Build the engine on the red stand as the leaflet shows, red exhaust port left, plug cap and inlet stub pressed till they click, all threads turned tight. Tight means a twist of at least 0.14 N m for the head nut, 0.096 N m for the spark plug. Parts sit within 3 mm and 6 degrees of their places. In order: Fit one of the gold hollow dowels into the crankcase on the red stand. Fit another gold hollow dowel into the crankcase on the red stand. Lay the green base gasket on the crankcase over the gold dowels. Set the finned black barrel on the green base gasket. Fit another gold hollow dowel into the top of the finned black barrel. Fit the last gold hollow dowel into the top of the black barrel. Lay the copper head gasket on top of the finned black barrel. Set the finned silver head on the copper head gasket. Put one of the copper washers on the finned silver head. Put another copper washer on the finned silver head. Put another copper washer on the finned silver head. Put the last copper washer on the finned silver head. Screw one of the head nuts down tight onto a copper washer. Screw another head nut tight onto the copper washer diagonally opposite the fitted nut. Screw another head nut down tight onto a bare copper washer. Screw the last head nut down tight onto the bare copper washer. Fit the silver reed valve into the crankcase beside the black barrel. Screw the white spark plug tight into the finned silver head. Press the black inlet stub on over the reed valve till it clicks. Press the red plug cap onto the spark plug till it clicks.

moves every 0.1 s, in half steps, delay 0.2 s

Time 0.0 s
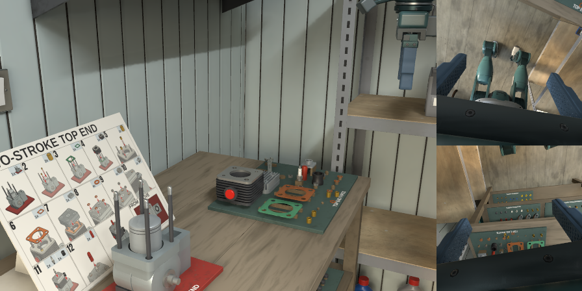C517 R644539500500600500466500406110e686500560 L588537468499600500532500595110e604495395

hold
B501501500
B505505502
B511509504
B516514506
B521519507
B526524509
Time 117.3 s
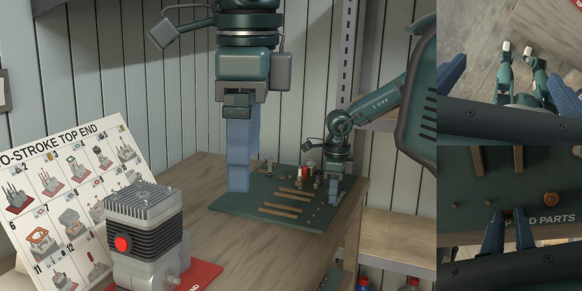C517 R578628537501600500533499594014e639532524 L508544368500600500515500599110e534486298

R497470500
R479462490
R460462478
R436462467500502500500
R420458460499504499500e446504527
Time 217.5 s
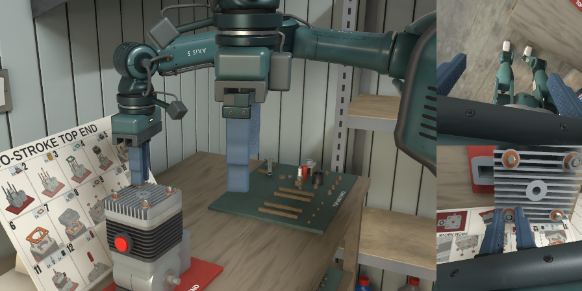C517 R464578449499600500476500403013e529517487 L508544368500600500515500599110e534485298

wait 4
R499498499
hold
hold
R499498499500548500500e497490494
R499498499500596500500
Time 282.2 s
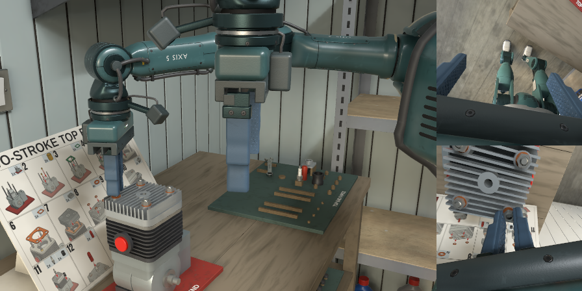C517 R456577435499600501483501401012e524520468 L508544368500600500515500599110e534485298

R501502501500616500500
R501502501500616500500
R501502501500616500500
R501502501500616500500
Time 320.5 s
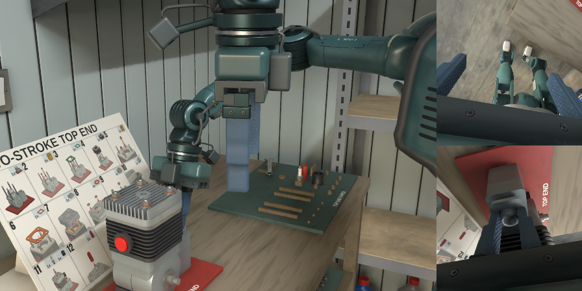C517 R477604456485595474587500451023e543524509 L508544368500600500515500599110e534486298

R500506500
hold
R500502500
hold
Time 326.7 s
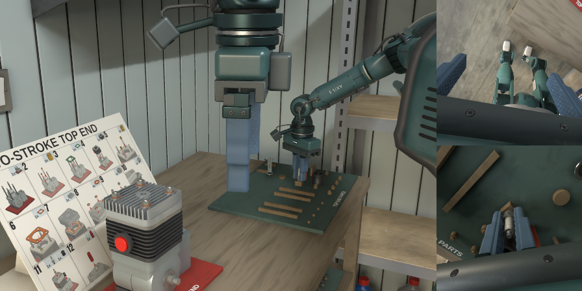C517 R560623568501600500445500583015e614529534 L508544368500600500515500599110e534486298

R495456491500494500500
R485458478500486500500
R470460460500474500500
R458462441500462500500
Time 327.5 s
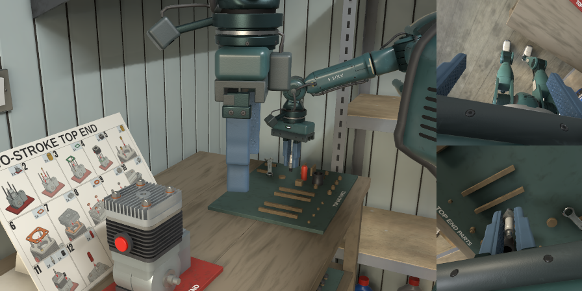C517 R550608553500600501420500561015e618528533 L508544368500600500515500599110e534486298

R434454405499438499500
R433458404499438499500
R432460402500440500500
R432460402500440500500
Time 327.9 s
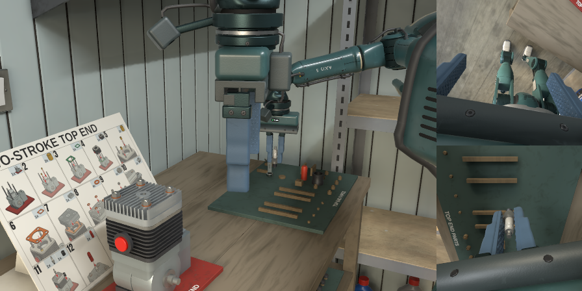C517 R535597533501600501402500519015e610527534 L508544368500600500515500599110e534486298

R432462402500438500500
R432464402500438500500e407478489
R432468402497440500500
R432468402497440500500
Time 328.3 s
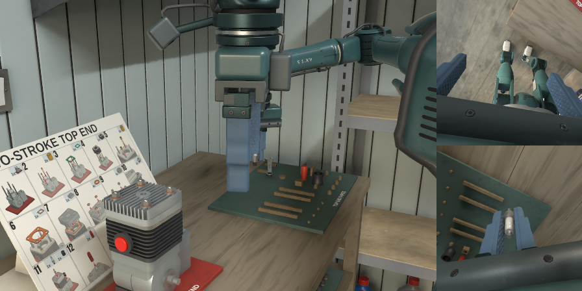C517 R521589512500600502404501474015e593524534 L508544368499600500515500599110e534486298

R430472401500438500500
R430472401501438501500
R430474401500440500500e402476450
R429474402499440501500
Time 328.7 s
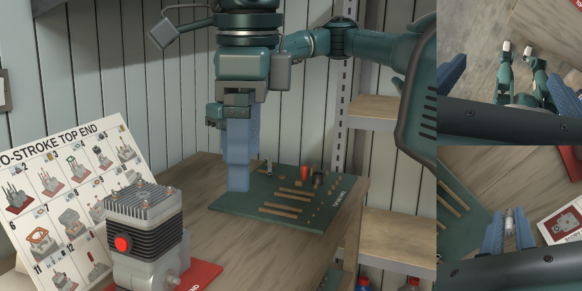C517 R506583491500600502425501434015e572520529 L508544369500600500515500599110e534485298

R429472402499438501500
R429472399499438501500
R430472401501440501500
R430474401501440501500
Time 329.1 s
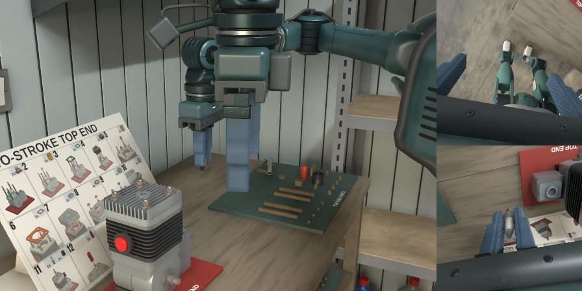C517 R490577470500600501462501408015e552516517 L508544368499600500515500599110e534486298

R433474404499440501500
R436478409499444501500
R444484424500452503500
R456496440501462501500
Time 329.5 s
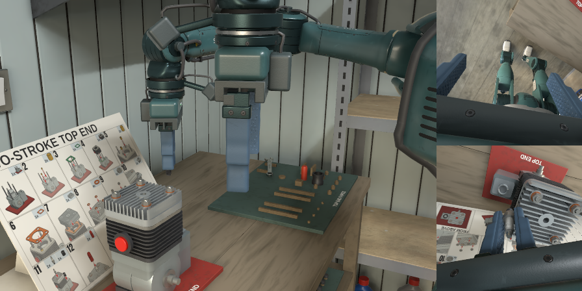C517 R476571449500600501505501400015e536515498 L508544368499600500515500599110e534486298

R474512464501480501500
R489522486499494501500
R496518498
hold
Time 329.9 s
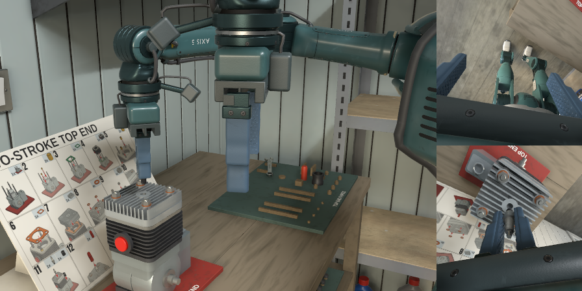C517 R468571438499600501527502404015e528516483 L508544368500600500515500599110e534486298

hold
hold
R500506500
R503514500501500499500
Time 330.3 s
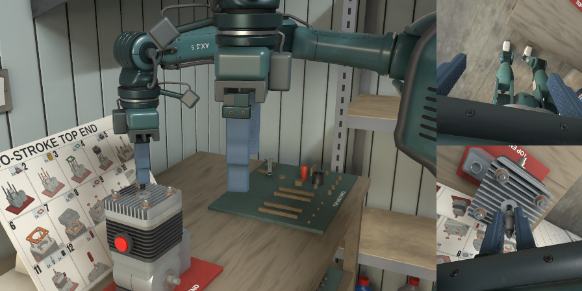C517 R468573438499600500527501404015e528517483 L508544368500600500515500599110e534486298

R503514500
R500508500
R500506500
R500506500
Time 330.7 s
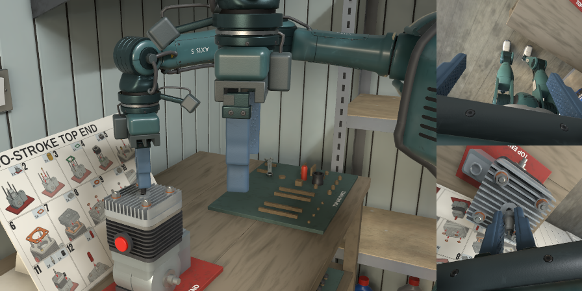C517 R468575438499600501527501404015e528518483 L508544368500600500515500599110e534486298

R500506500
R500508500
R500508500
R500506500
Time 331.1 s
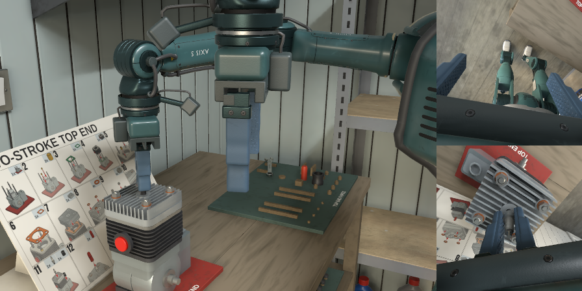C517 R468576438499600501527501404015e528518483 L508544368500600500515500599110e534486298

hold
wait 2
R501502499500548500500
R501502499500594500500e500490497
R500502497500614500500
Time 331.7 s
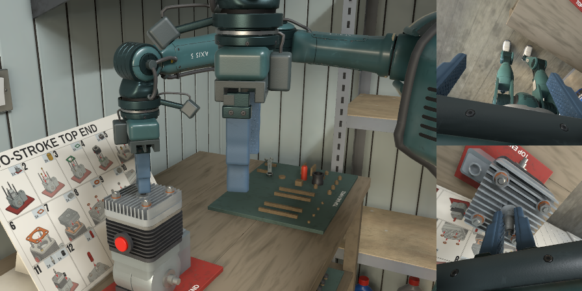C517 R468577438499600501527501404015e527519483 L508544368500600500515500599110e534486298

R499502499500616500500
R499502499499616501500
R499502499500618503500
R499502499501618501500
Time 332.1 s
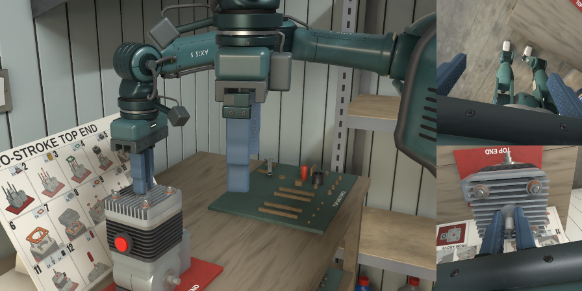C517 R468577438499600502463501407015e527517482 L508544368500600500515500599110e534486298

R499502499500616500500
R499502499499616501500
R499502499499616501500
R497502500499616501500e499490496
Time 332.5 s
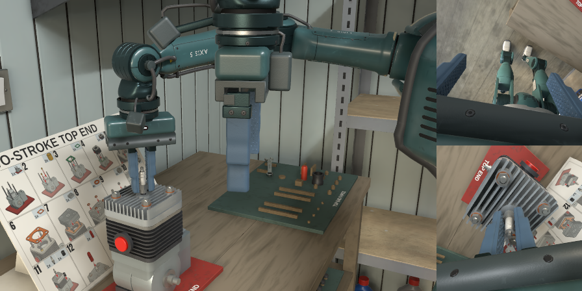C517 R467577438500600503403500477015e527517481 L508544368499600500515500599110e534486298

R499502501501618501500
R499502501501618501500
R499502501499616501500
R499502501500616503500
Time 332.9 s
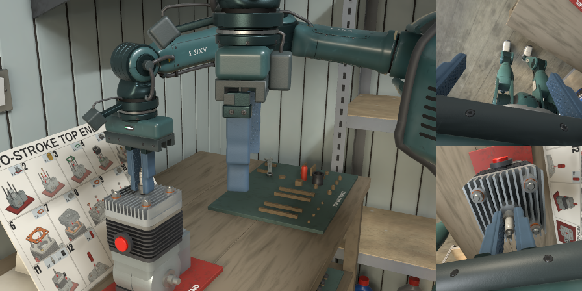C517 R467577438500600503419499558015e527515480 L508544368499600500515500599110e534485298

R499502501501618501500
R499502501500618500500
R501502501500616500500e503488500
R501502501501616501500
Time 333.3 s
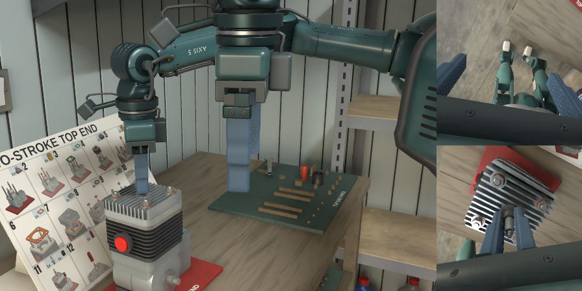C517 R467577438500600502480498598015e527514480 L508544368500600500515500599110e534486298

R501502501500618500500
R501502501500618500500
R501502501500616500500
R501502501501616501500
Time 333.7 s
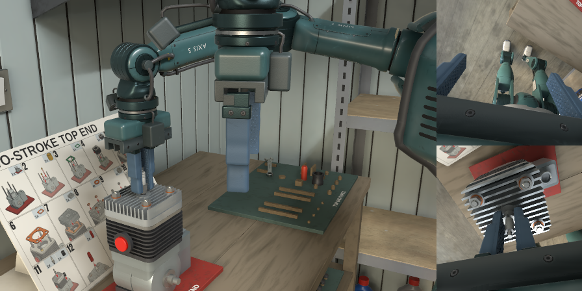C517 R467577438500600501569499573015e527512480 L508544368500600500515500599110e534486298

R503502500501616501500
R503502500500618500500e503482494
R503502500500610500500
R503502500500576500500
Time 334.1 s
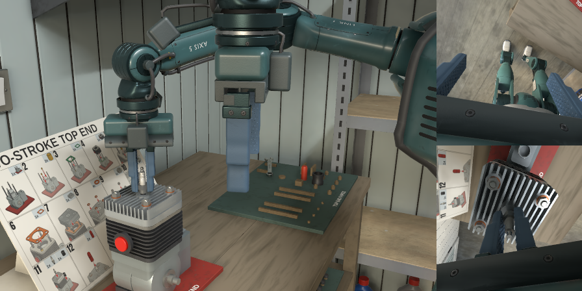C517 R467577438500600501600500507015e528509480 L508544368500600500515500599110e534486298

R501502499500540500511
R500502500500516500500
R500500500
hold
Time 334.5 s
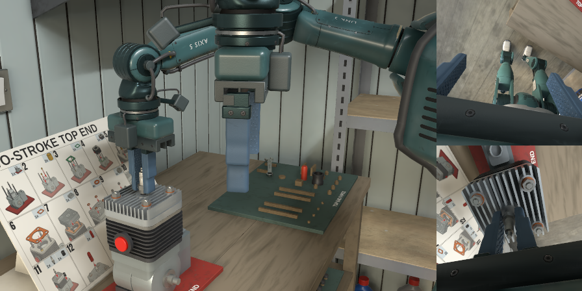C517 R468578438500600501582501442021e528507479 L508544368500600500515500599110e534486298

hold
hold
R500500500500450500500
R499500499500400500500
R499500499500380500500
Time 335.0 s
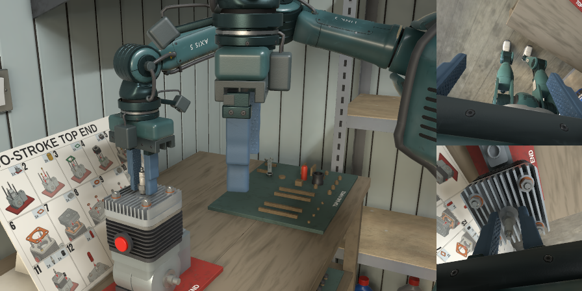C517 R468578438500600501580501441026e528507479 L508544368500600500515500599110e534486298

R497500500500378500500
R500500500501378499500
R500500500501378499500
R499500499500378500500
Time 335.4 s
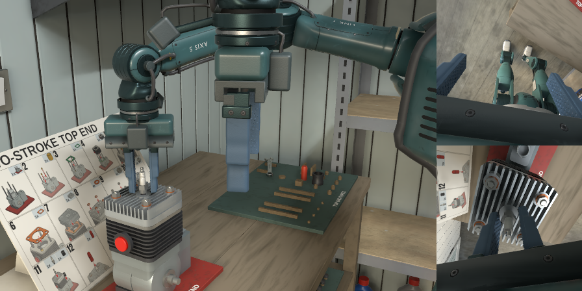C517 R467578438500600501599500516026e528510480 L508544368500600500515500599110e534486298

R497498500500378500500
R500500500500378500500
R500500500501378499500e500504500
R500500500501378499500
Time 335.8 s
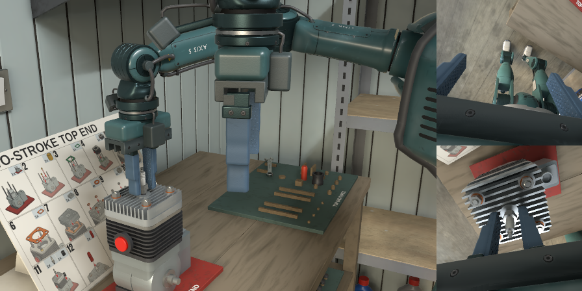C517 R467577438500600502550498587026e527512480 L508544368500600500515500599110e534486298

R500498500500376500500
R500500500499376499500
R499500501500378497500
R500502500501378499500
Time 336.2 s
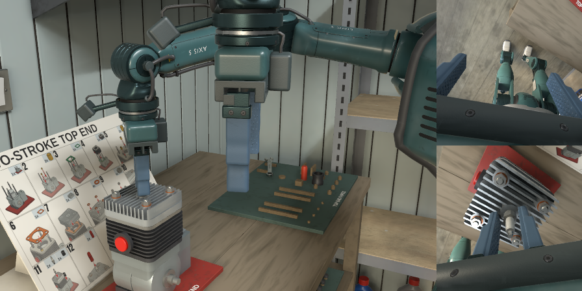C517 R467577438500600503474497597026e527514481 L508544368500600500515500599110e534486298

R499500499500378500500
R500498500500378500500
R500500500500378500500e500500503
R500500500500378500500
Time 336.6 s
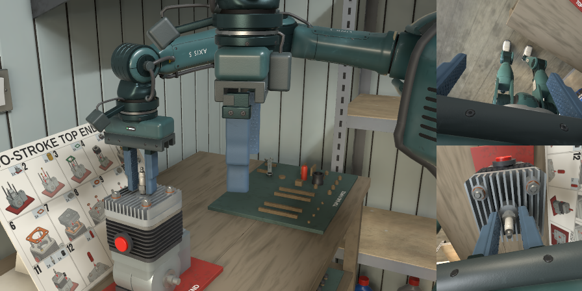C517 R467577438500600503404499529026e527516481 L508544368500600500515500599110e534486298

R500500500501378499500
R500500500501378499500
R500500500501380499500
R500500500500392500500
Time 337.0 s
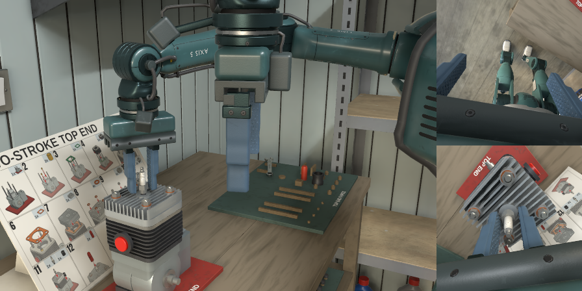C517 R467577438499600502417500444026e527517482 L508544368500600500515500599110e534485298

R500500500500410500474
R500500500500446500500
hold
hold
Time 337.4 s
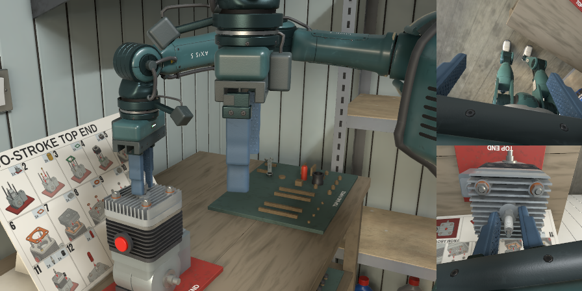C517 R467577438498600502474501404026e527518483 L508544368500600500515500599110e534486298

hold
hold
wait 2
R499500499499548499500
R499500499499596499500
